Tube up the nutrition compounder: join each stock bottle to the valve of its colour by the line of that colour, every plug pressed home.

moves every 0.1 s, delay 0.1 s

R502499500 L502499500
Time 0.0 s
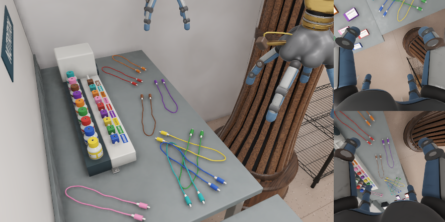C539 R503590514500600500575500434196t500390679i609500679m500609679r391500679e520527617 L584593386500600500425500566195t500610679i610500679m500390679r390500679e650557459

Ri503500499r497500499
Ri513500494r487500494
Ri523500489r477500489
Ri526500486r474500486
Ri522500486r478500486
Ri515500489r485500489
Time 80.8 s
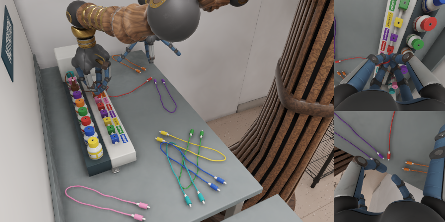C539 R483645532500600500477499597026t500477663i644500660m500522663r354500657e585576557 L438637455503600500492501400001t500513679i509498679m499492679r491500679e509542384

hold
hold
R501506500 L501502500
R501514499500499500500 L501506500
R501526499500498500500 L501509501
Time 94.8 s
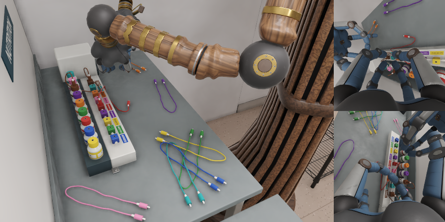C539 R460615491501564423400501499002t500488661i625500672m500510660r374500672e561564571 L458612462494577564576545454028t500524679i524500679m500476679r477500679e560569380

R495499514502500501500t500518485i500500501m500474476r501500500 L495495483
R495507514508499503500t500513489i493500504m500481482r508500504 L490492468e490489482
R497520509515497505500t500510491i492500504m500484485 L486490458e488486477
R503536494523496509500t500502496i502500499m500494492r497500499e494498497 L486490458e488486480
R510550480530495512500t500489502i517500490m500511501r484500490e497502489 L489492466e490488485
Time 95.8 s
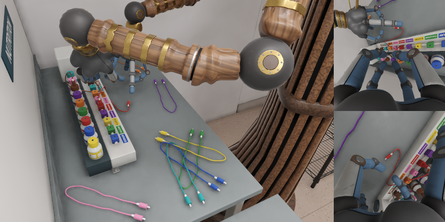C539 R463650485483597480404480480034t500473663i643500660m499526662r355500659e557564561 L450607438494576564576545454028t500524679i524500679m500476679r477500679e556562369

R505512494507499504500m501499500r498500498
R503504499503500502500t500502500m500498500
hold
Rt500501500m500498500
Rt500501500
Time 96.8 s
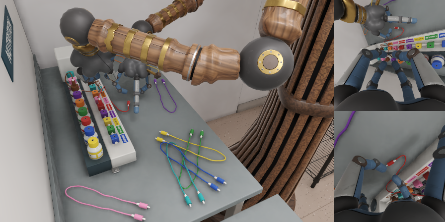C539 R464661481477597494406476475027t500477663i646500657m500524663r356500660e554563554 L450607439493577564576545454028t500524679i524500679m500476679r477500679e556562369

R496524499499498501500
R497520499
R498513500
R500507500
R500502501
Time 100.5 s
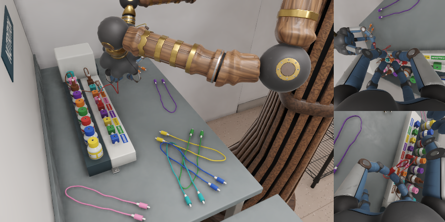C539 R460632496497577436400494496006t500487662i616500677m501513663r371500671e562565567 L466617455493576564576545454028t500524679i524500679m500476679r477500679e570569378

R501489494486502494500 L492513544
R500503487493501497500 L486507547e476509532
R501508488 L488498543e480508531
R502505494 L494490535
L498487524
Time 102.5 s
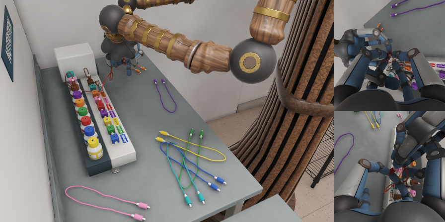C539 R460629491500564423400500500005t500488662i616500677m501513662r377500674e561565566 L460619484494577564577545454027t500523679i524500679m500476679r476500679e557572391

L501508507t500494500i495500500m500506500r506500500
Rr502500500 L501506505t500494500i495500500m500506500r506500500
Rr503500501 L501502503t500494500i495500500m500505500r506500500
Rr504500502 L502500501t500494500i494500500m500506500r507500500
Rr505500502 Lt500499499i494500499m500506499r507500499
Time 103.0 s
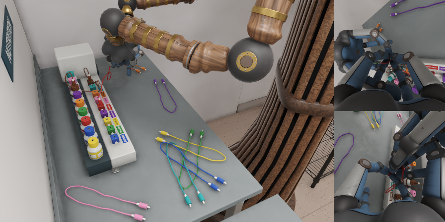C539 R460629491500564423400500500005t500488662i616500677m501513662r380500675e561565566 L460622487494577564577544453010t500514680i516500679m500485679r485500680e556572393

Li494500499m500506499r507500499
Li494500499m500506499r509500500
Li499500500m500507500r502499499
Lm500508501
L502500502m500509500r501499497
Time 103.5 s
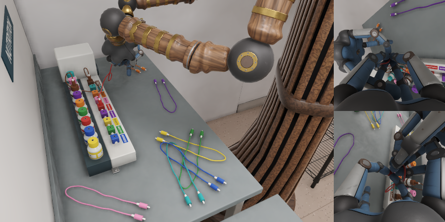C539 R460629491500564423400500500005t500488662i616500677m501513662r385500677e561565566 L460622487494577563577544453005t500514679i513501680m500490681r489501682e557572393

Lt500495497i489499494m500510492r514499494
Lt500494497m501510491
Li489499495r514499495
Lt500493496i489500494m500511492r514500493
Lt500493496i487500493m500512492r515500492
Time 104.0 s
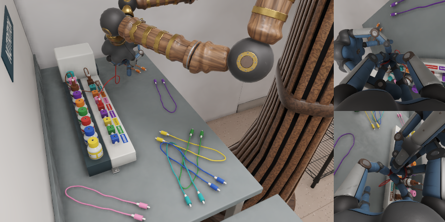C539 R460629491500564423400500499005t500488662i616500677m501513662r385500677e561565566 L460622487494577563577544454002t500514679i512500680m500492680r492500681e556572393

Lt500492496i486500492m500513492r516500491
Lt500491495i485500491m500514491r517500490
L503500501i484500491m500516491r519500490
Rt500514488i506500498m499478480r494500497 L502499501t500490495i483500490m500517490r520500489
Rt500502495i515500492m499493492r484500491 L502499501t500489494i481500489m500518489r521501488
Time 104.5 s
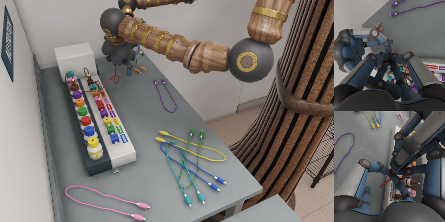C539 R460629491501564423400500499005t500488662i616500677m501512662r385500677e561565566 L460622487494577563577544454001t500513679i512500679m501493679r492500681e557572393

Rt500492500i521500487m499507499r474500484 Lt500488493i480500488m499519487r522500487
Rt500490501i520500487m499511501r481500488 Lt500487492i479500487m499520486r524500486
R501499501t500490502m499513503r487500491 Li478500486m499522486r525500485
R501500502t500495501i510500493m500507502r492500494 L502499500t500486491i477500485m499523485r526500484
R501502506t500499500m500502501r494500495 Lt500485491i475500484m499524484r527500483
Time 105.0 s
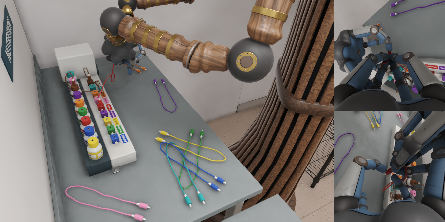C539 R460629491500564424400500499027t500476663i635500666m500523663r359500662e561565566 L460621487494577563577544453000t500513679i511500679m501493679r493500681e556572393

R502504511t500501500i510501493m500499500r496500497 Lt500484490m499525483r529500482
R502504523501500500500i511501491 Li473500483m499526482r530500481
R502504535504500500500t500501500i508500493 Lt500486491i477500485m499522485r526500484
R501501547509500500500i502500498e500494518 Lt500486492
R501499554512500500500e499493522
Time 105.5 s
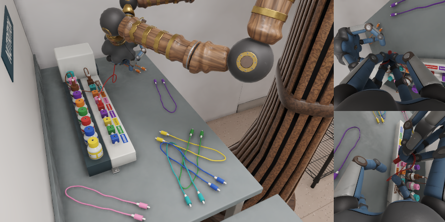C539 R460632503500568426400500500026t500477663i648500655m500523663r354500657e562565569 L460622487494577563577544453000t500513679i511500680m501493679r493500682e556572393

R501499549511500500500
R502499537509499500500i503500498
R501499521506499499500
R501498508i502500498
R501499501501500500500
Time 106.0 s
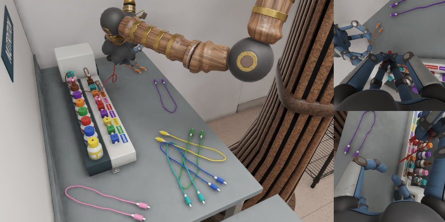C539 R460632524501578438400500499026t500477663i646500657m500523663r354500658e563563577 L460622487494577563577544453000t500513679i511499680m501493679r493500682e556572393

hold
hold
hold
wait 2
L499498491498505502500
L497497480495510504500
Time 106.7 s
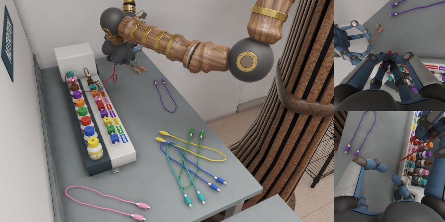C539 R460632524500579438400500499026t500477663i646500657m500523663r354500658e563563577 L460622487494577563577544453000t500513679i511499680m501493679r493500682e556572393

R503501500501499500500 L493494463491518507500t500485491i475501484m499524484r528500483
R507504500504498500500 L490492448487526509500t500486491i477501485m499522485r526500484
R517513500511495501500 L488491437485531511500t500485491i475501484m499524484r528500483e458462454
R530523500518490502500 L487491432484534512500t500483489i473501481m499526481r531500480e461458455
R544534501527486503500 L486490431483535512500t500481488i470501479m499529479r534500477e466457459
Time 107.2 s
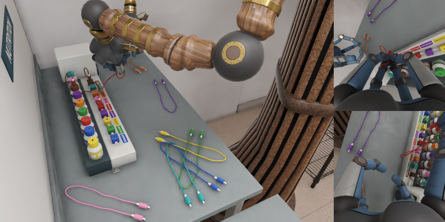C539 R463635524502583445400500495026t500477663i646500657m500523663r354500658e565564577 L456619464504588548546541421000t500513679i511499680m501493679r493500682e542560375

R551541502532484505500e529516488 L485491433482534512500t500480487i469501478m499530477r535500476e470458465
R549539501530484506500e530516486 L479497440482533512500e471460474
R540531502525487506500e526512486 L471503450484530511500e470465485
R526521502516491504500e516507490 L466511465488523508500e471474497
R513511502509495502500 L467517477492515506500
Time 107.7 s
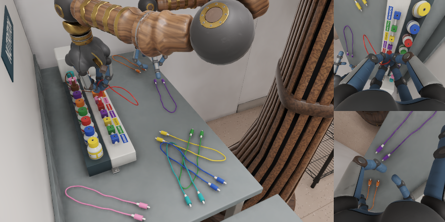C539 R486655526501600492405499469026t500477663i646500658m500523663r354500658e582572570 L444618429502599516481516403000t500513679i511499680m501493679r493500682e527539358

R506504502 L477516488495508503500
R503501501 L488512495
L497506499
hold
hold
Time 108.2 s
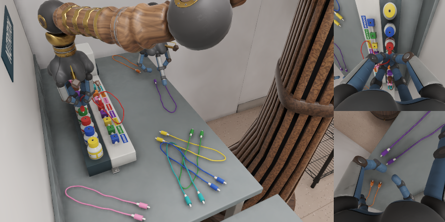C539 R489658527500600500406500465026t500477663i646500658m500523663r354500658e585573568 L433625421500600508466507406000t500513679i511499680m501493679r493500682e520535360

L502499501500500501500
hold
hold
hold
hold
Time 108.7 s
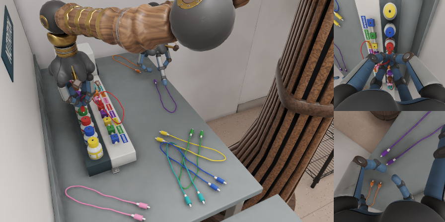C539 R489658527500600500406500465026t500477663i646500658m500523663r354500658e584573568 L433625421499600508466507406000t500513679i511499680m501493679r493500682e520535360

R502504503 L502502500
R501510505 L502506500
R500518507500499500500 L502510501
R500525508 L502512501
R500526507500499500500 L502511501
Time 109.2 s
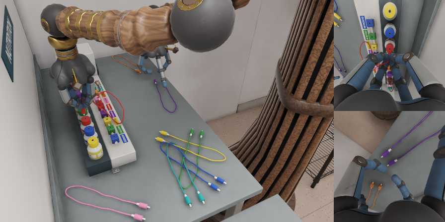C539 R489662528500600500407500464026t500477663i646500658m500523663r354500658e584573568 L433628421499600508466507406000t500513679i511499680m501493679r493500682e520536361

R501522505 L502509501t500483489i472501481m499527481r531500479
R502515501 L501507501t500486492i477501485m499522485r526500484
R503509496 L501506501
R503504494 L502505500t500485491i475501484m499524484r528500483
R503502493 L502506500t500483489i472501481m499527481r531500480
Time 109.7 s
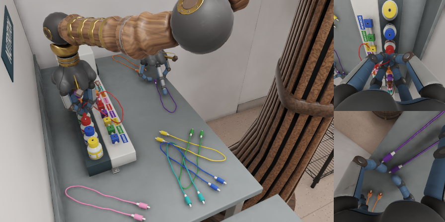C539 R489673529500600500407500463026t500477663i646500658m500523663r354500658e581573567 L433633421499600508466507406000t500513679i512499680m501493679r493500682e521538363

R502501494 Lt500481488i470501479m499529479r534500477
R501501496 Li469501478m499530478r535500476
R500500499
hold
Rt500502500m500498500
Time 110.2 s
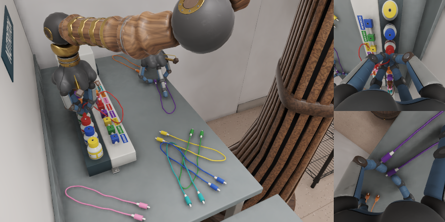C539 R489674527500600500407500463026t500477663i646500658m500522662r354500658e581573566 L433633421499600508466507406000t500512679i511499680m501493679r493500682e521538363

Rt500505500m500496500
Rm500495500
Rt500505500m500495500
Rt500505500m500495500
Rt500505500m500495500
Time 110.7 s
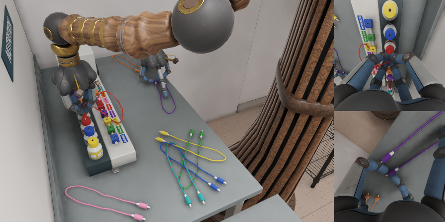C539 R489674527500600500407500463016t500483663i646500658m500518662r354500658e581573566 L433633421499600508466507406000t500512679i511499680m501493679r493500682e521538363

Rt500505500m500499500
Rt500506495i497500503m500490492r502500501
Rt500512489i493500506m500480483r505500504
Rt500517483i493500506m500472473r508500506
Rt500516485i492500506m500473476r508500506
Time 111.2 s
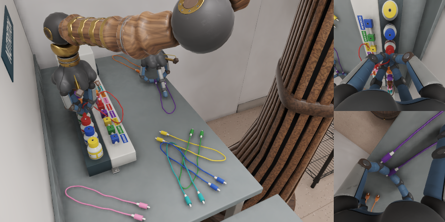C539 R489674527500600500407500463008t500487662i643500660m500515662r357500660e581573566 L433633421499600508466507406000t500512679i511499680m501493679r493500682e520538363

Rt500516486i492500506r508500506
Rt500516487i492500506r508500506
Ri492500506r508500505
Ri492500506r508500505
Rr508500505
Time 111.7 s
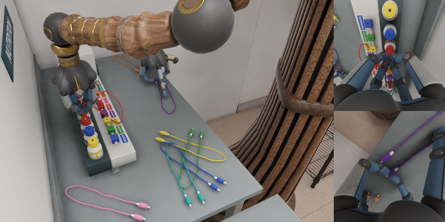C539 R489674527500600500407500463006t500488661i637500665m501514661r364500665e581573566 L433633421499600508466507406000t500512678i511499680m501493679r493500682e520538363

Ri492500506m499474478r508500505
hold
hold
hold
Rr508500505 L502504500
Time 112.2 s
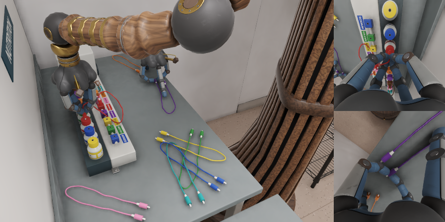C539 R489673527500600500407500463007t500488661i635500667m500514661r366500666e581573566 L433633421499600508466507406000t500512678i511499680m501493679r493500682e520538363

L502502500
L501500500
L501498500
hold
L501499500t500483489i472501481m499527481r532500479
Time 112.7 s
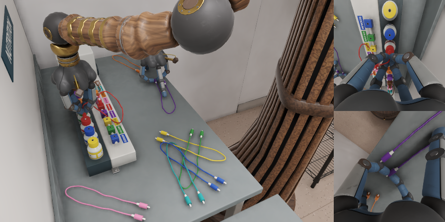C539 R489673527500600500407500463007t500488661i635500667m500514661r366500666e581573566 L433633421499600508466507406000t500513679i511499680m501493679r493500682e521538363

L502502500t500486492i477501485m499522485r526500484
L502504501
L502506501t500485491i475501484m499524484r528500482
L501506500t500483490i472501482m499527482r531500480
L501506500t500482488i470501479m499529479r534500477
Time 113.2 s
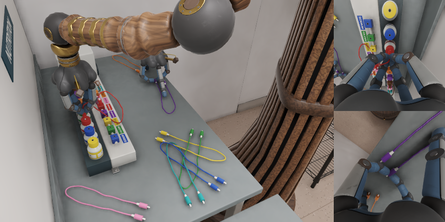C539 R489673527500600500407500463007t500488661i635500667m500514661r367500667e581573566 L433633421499600508466507406000t500512679i511499680m501493679r493500682e521538363

Lt500481487i469501478m499530477r535500476
hold
hold
L502504500
L502502500
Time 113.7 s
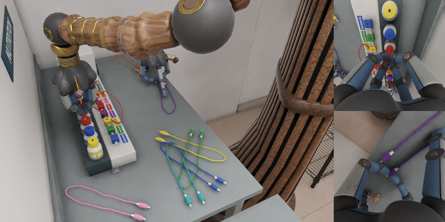C539 R489673527500600500407500463007t500488661i635500667m500514661r367500667e581573566 L433633421499600508466507406000t500512678i511499680m501493679r493500682e521538363

L502499501
L502497502
hold
L503499502t500483489i472501481m499527481r532500479
L503502501t500486492i476501485m499523485r527500483
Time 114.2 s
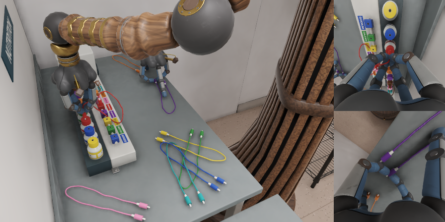C539 R489673527500600500407500463007t500488661i635499667m500514661r367500667e581573566 L433632421499600508466507406000t500512678i511499680m501493679r493500682e521538363

L502504501i477501485m499522485r527500484
L501505501t500485491i475501484m499524484r528500482
L501506501t500483490i472501482m499527482r531500480
Lt500482488i470501479m499529479r534500477
Lt500481488i469501478m499530478r535500476
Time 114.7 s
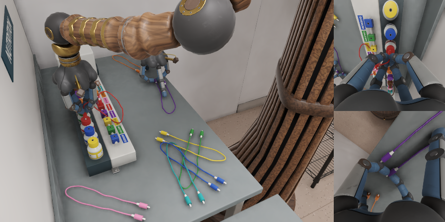C539 R489673527500600500407500463007t500488661i635500667m500514661r367500667e581573566 L433633422499600508466507406000t500512678i511499680m501493679r493500682e521539363

hold
hold
L501502500e497498500
L501498500
L501490500
L501483501t500483489i472501481m499527481r532500479
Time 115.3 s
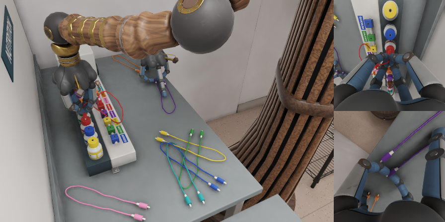C539 R489673527500600500407500463007t500488661i635500667m500514661r367500667e581573566 L433632421499600508466507406000t500512678i511499680m501493679r493500682e520538362

L501482501t500486492i477501485m499522485r527500484
L502486501
L501492501
hold
L501499500
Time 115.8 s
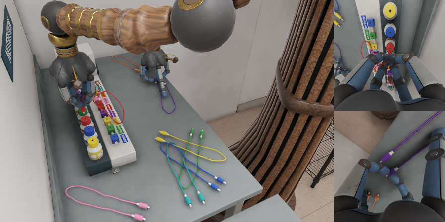C539 R489673527500600500407500463007t500488661i635500667m500514661r367500667e581573566 L433626421499600508466507406000t500512679i511499680m501493679r493500682e520536360

L501499500
hold
hold
L501501501502500500500
Rm498474477r508500505 L501504500504500501500
L501507499505500501500
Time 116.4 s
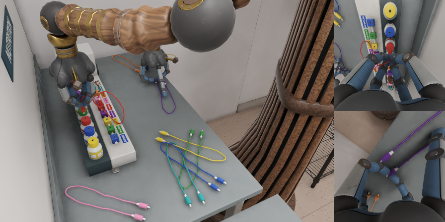C539 R489673527500600500407500463007t500488661i635500667m500514661r367500667e581573566 L433626421499600509466508406000t500512679i511499680m501493679r493500682e521536360

L501509499506500501500
L501510500506500501500
L501510500504500501500
L501508501
L502506501
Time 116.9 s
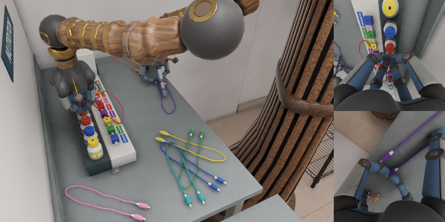C539 R489673527500600500407500463006t500488661i635500667m500514661r367500667e581573566 L433631421497598518466517407000t500512679i511499680m501493679r493500682e525540360

L501505501
L501505501
Lt500484490i474501483m499525483r530500481
L501503500t500482489i471501480m499528480r533500478
L501503500t500481488i468501478m499530478r536500476
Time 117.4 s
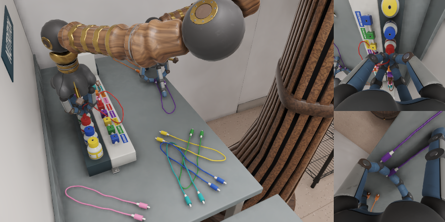C539 R489673527500600500407500463006t500488661i635500667m500514661r367500667e581573566 L433633421497598519466517408000t500512679i511499680m501493679r493500682e525541361

hold
hold
L501504501
L502505501
L502507502
L501509502
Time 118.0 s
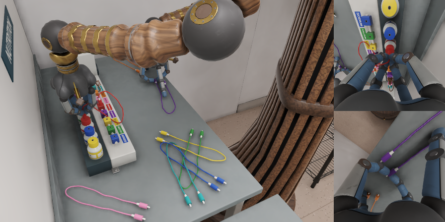C539 R489673527500600500407500463006t500488661i635500667m500514661r367500667e581573566 L433634421497598519466517407000t500512678i511499680m501493679r493500682e525541361

L501507501
L502507500
hold
hold
hold
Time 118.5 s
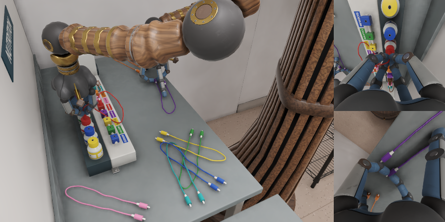C539 R489673527500600500407500463006t500488661i635500667m500514661r367500667e581573566 L433635421497598519466517407000t500512678i511498680m501493679r493500682e525541362

L502506501499500499500
L502505501497500499500i469502478r535500476
L502504501494500499500t500486491i477502484m499521484r526500482
L502503501491500499500t500497497i493502494m499504494r506500493e487492505
L502501500490500499500t500504500i504502499m499492499r489500499
L502499500491500499500t500505501i506502500m500490500r486501500
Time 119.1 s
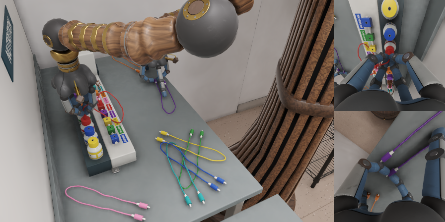C539 R489673527500600500407500463006t500488661i635500667m500514661r367500667e581573566 L433635421499599511466510406000t500512678i511498679m500492679r492499682e522539363

L502497501493500499500t500505501i506502500m500490501r490501497
L502497501495500500500t500502501i504501501m500492502r496500498
Li501500500m500495501r501500498
L501499501499500500500m500497501r501500500
Li499500500
